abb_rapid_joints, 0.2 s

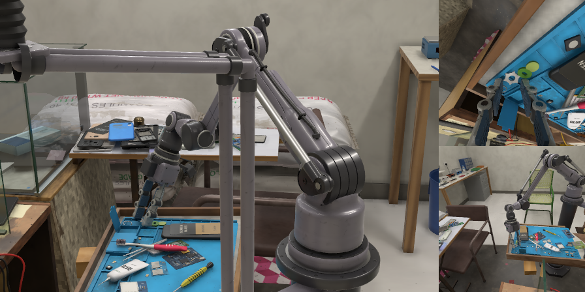R joints 8 60 141 24 87 -98, 570 14 28, 10 39 -91, -99 4 -10, 31. Camera -620 696 697, 75 -57 -34, -61 -79 -1
MoveAbsJ [8.2,60.0,141.0,23.7,87.4,-97.9], vmax, fine, tool0;
g_MoveTo 31.0;

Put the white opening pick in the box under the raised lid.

MoveAbsJ [8.0,60.0,141.4,23.3,87.0,-97.9], vmax, fine, tool0;
g_MoveTo 24.0;
